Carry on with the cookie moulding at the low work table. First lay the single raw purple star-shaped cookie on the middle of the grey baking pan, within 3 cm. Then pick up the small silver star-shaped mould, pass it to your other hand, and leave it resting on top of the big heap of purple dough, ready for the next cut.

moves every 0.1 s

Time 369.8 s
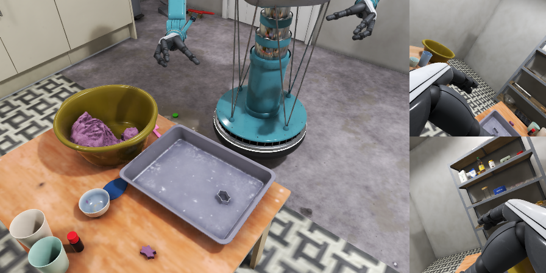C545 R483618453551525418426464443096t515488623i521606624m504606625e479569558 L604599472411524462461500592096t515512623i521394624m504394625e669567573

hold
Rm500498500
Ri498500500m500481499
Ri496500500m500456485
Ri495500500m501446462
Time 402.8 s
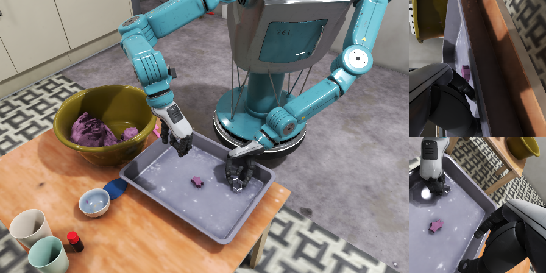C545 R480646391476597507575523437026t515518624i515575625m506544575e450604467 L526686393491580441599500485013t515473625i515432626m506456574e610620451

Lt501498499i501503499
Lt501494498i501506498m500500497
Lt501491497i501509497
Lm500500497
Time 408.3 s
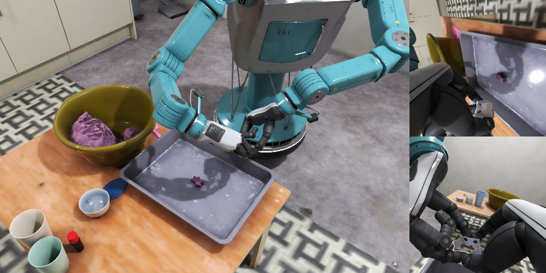C545 R526646386552583521570473434012t515528624i515565625m507544565e470626459 L529647390459560431571473435014t516473624i515433625m506455565e628601437

Lt500502500i500499500
Lt500502500i500498500
Lt500502500i500497500
Lt500505500i500493500m500500501
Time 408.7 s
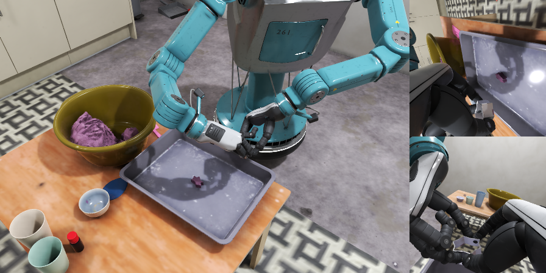C545 R526646386552583521570473434012t514528624i515565625m507544563e470626459 L529647390459560431571473435016t516476624i516433625m506455565e628601437

Lt500507500i500488500m500501505
Li500488500m500501507
Lm500500506
Li499500500m500500504
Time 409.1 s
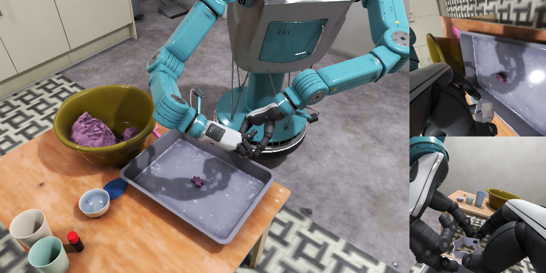C545 R526646386552583521570473434012t514528624i515565625m507544563e470626459 L529648390459560431571473435028t515482624i516421625m506456571e627601437

Li500503500m500500503
Li500503500
hold
hold
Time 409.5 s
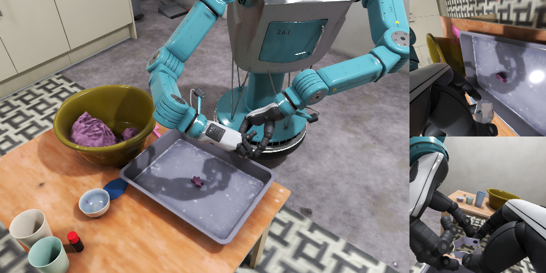C545 R526646386552583521570473434012t515528624i515565625m507544563e470626459 L529648390459560431571473435028t515483624i515423625m506456574e627601437

L502497503
L505494507
L507491510
R497500501500501500500 L509489513
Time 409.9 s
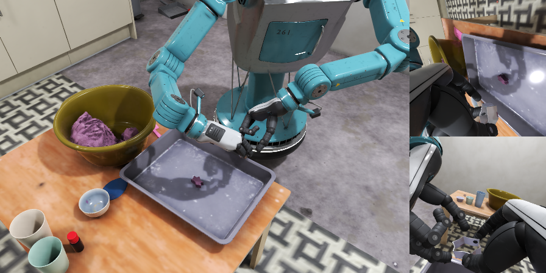C545 R526646386552583521570473434012t515528624i515565625m507544563e470626459 L531645394459560431571473435028t515483624i515424625m506456574e631599436

R484497506501506499500e485496515 L516489517500499500500
R469494512502512498500 L525490521500497500500
R458493517503516497500 L533492523500494500500
R453493519503517497500 L538495524500492500500
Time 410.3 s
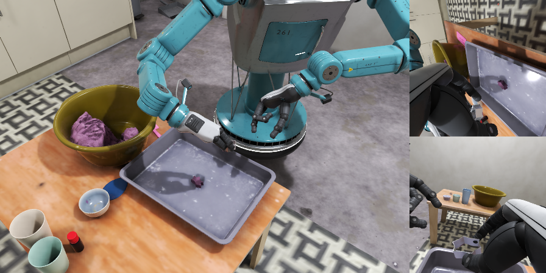C545 R512644391558581514556473422012t515528624i515565625m507544563e461624469 L543641402464560429575473439028t515483624i515424625m506456574e644597436

R451494520503517497500 L540496523501491500500
R451494520504516497500 L541497523501491500500
R454496518504515497500 L541497523500491499500
R457498517503516497500 L540497522500492499500
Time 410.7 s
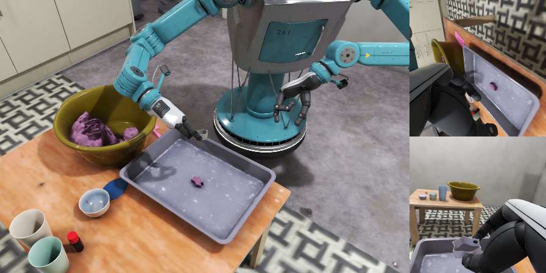C545 R493641399563578503535475410012t515528624i515565625m507544563e453620487 L561639412473560425582473449028t515483624i515424625m506456574e661600441

R458501518504517497500 L536498520500493500500
R456502518504518497500 L530498517500494500500
R453502519504518497500 L518499509
R451503520504518497500 L506500503
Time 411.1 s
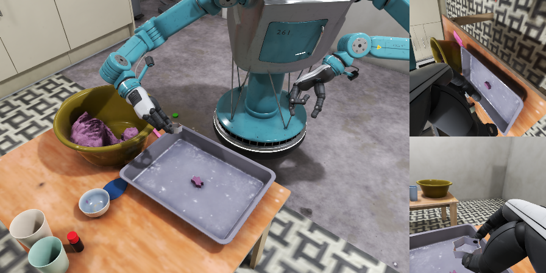C545 R476641405565575491513478403012t515528624i515565625m507544563e454620502 L571638418478560423585473455028t515483624i515424625m506456574e672602446

R450503520504518497500
R450503520504518497500
R451503521504518497500
R451503521504518496500
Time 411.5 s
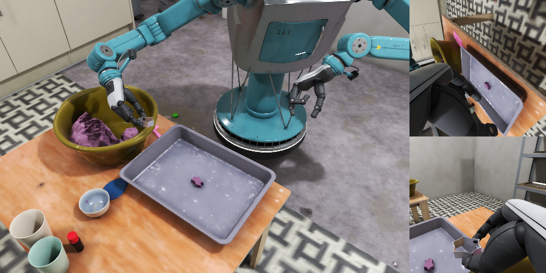C545 R453642414565573476483484403012t515528624i515565625m507544563e456621512 L571639418478560423585473455028t515483624i515424625m506456574e672602446

R451503520504518496500
R451503520504518497500e500494512 L500500500500499500500
R451502520503518498500e499492512
R452502520503518497500
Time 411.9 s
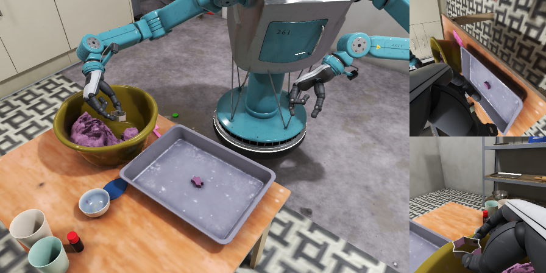C545 R432643422560571463457490410012t515528624i515565625m507544563e457619517 L571639418479560423585473456028t515483624i515424625m506456574e672602447

R455502519504518497500
R458503518504518497500
R463504515503517497500
R469509512503515498500
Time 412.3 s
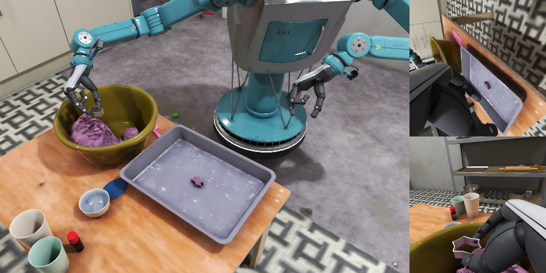C545 R415644429553570452436497423012t515528624i515565625m507544563e456617519 L571639418479560423585473456028t515483624i515424625m506456574e672602447

R480519506503513499500
R491527501502510499500
R498520499501506499500
hold
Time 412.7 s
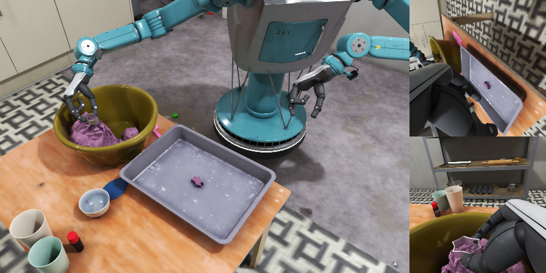C545 R411652430548570448427500431012t515528624i515565625m507544563e458619520 L571639418479560423585473456028t515483624i515424625m506456574e672602447

hold
R500500500
hold
R500503500
R500508499
